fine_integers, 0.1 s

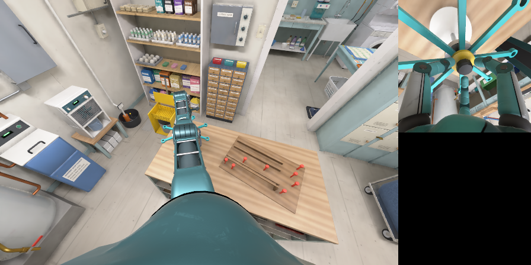R 648 128 1058, -28 0 -96, -96 -1 28, 44, tips 0 -31 152, 26 15 153, -26 15 152. Base. Head 3 52. Camera 105 5 1713, 62 4 -79, 6 -100 0
64811,12850,105792,20826,-20577,-2955,4430,0,-3069,15248,2636,1522,15267,-2617,1511,15214,0,0,0,590,9049

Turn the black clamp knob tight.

64792,12834,105787,20811,-20597,-2972,4087,0,-2769,15248,2336,1322,15267,-2417,1411,15214,4,0,1,577,9048
